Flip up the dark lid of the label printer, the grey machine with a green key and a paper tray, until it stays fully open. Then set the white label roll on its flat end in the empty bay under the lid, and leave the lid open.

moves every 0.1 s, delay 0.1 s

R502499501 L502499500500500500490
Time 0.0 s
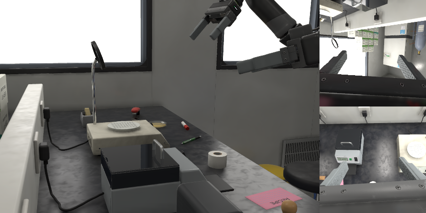C512 R532500511438573472459501591110e622507516 L541514408413529539457494410110e627471331

L498497498504497500500
L492495493509493500500
L485494488516488500500
L480492485521484499500
L479492483525483499500
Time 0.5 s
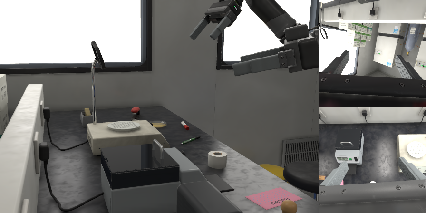C512 R532500511438573472459501591110e622506517 L536512405408523532470511405100e628474331

L480494483526482500500
L482496484526483500500
L484498486527484500500
L485500487528484500500
L486502489528484500500
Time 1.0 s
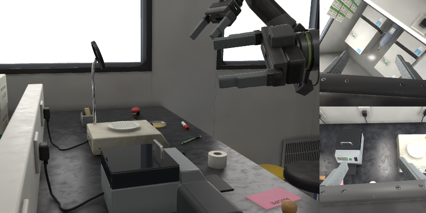C512 R532500511438573472459501591110e622506517 L524511396401514510499558418100e628488336

L487504491528485501500
L488507494528486501500
L489509496528487501500
L489511499529487502500
R502499500 L490513502529487502500
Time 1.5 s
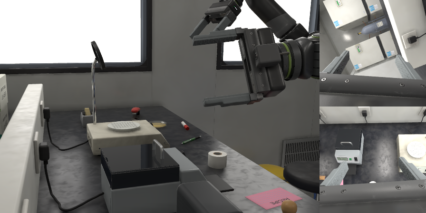C512 R532500511438573472459501591110e622506517 L517515392401512490515591463100e626505347

L491514504528487501500
L492516507528487501500
L493518511529488502500
L493520515529488502500
L494521518529488502500
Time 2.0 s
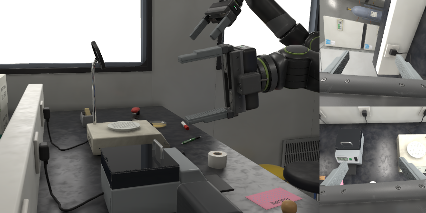C512 R532500511438573472459501591110e622507516 L511524396405519475514597520100e622521365

L495521523529488502500
L495522526529488501500
L496522530529488501500
L497523535529488501500
L498523539529488501500
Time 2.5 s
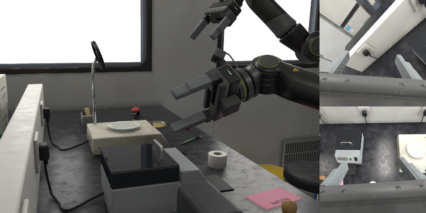C512 R532500511438573472460501591110e622506516 L507537410411533467500571570100e618532388

L499522543529488501500
L500520546529488500500
L501518549528489500500
L503515548525489499500
L504512547523490499500
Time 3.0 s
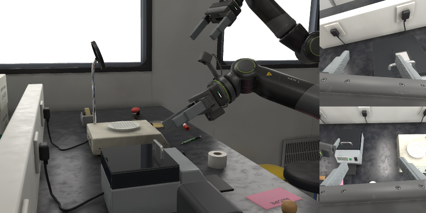C512 R532500511438573472460501591110e622506516 L506549434418549470480525595100e614536413

L504509540518492499500
L504506529513495499500
L503503516508497500500
L502501506503499500500
L502499501
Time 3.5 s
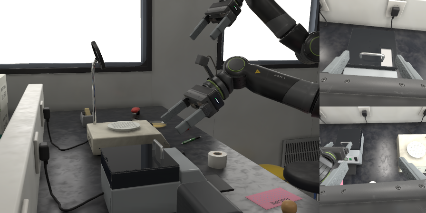C512 R532500511438573472459501591110e622506516 L507553450422557474469500595100e612535427

hold
hold
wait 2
L502498500
hold
hold
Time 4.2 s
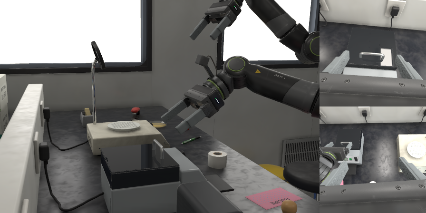C512 R532500511438573472459501591110e622506516 L507553450422558475469500595100e612535427

L501500501500500500493
L497506499
L493513498
L489518497
L487520496
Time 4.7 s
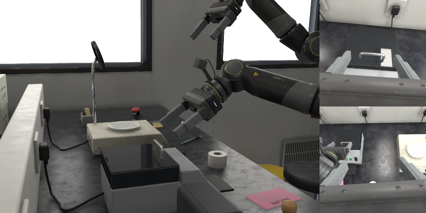C512 R532500511438573472459501591110e622506516 L506556450422558475469500595093e611535427

L488517496
L491513497
L493510497
L494507498
L497503499
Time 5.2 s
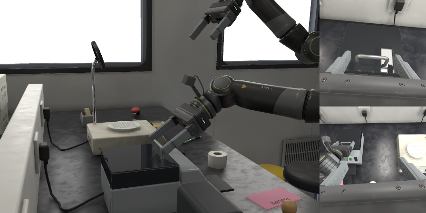C512 R532500511438573472459501591110e622506516 L499565448422558475469500595093e606533425

L500500500
hold
hold
L501499500500500500497
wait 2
L502498500500500500497
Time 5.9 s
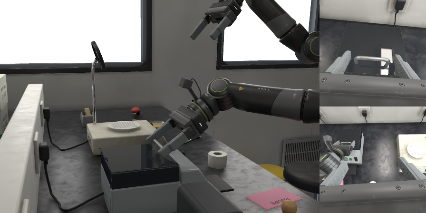C512 R532500511438573472459501591110e622506516 L498567447422558475469500595091e604533425

hold
L502499500500500500497
hold
L501499500500500500497
hold
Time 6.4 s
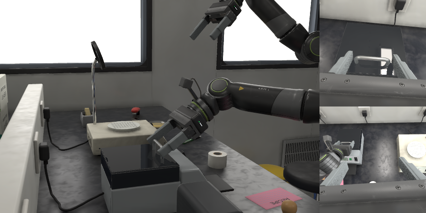C512 R532500511438573472459501591110e622506516 L498567447422558475469500595085e605533425

L501498501500500501497
hold
L502499500500500500497
L502499500
L502499501500500500497
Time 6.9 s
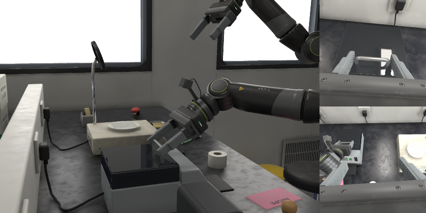C512 R532500511438573472459501591110e622506516 L498566447422557475469500595077e605533425

hold
hold
L499494500500500499500
L495485499500500498500
L489475497501500497500
L483472495501500496500
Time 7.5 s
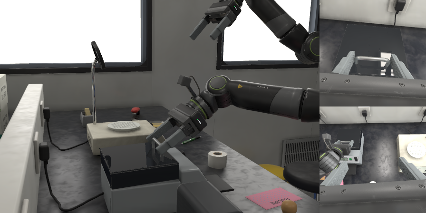C512 R532500511438573472459501591110e622507516 L497564447423559475469500595076e603532424

L479472494501500496500
L476474493501500496500
L477479493501500497500
L479484493501500497500
L486490495501500498500
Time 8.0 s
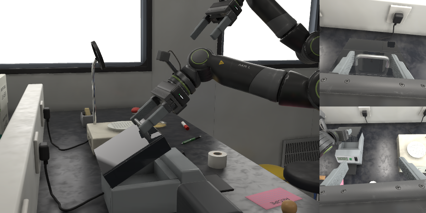C512 R532500511438573472459501591110e622506516 L486551444428565476469501595077e589525421

L494496498
hold
hold
L500499500500500500515
hold
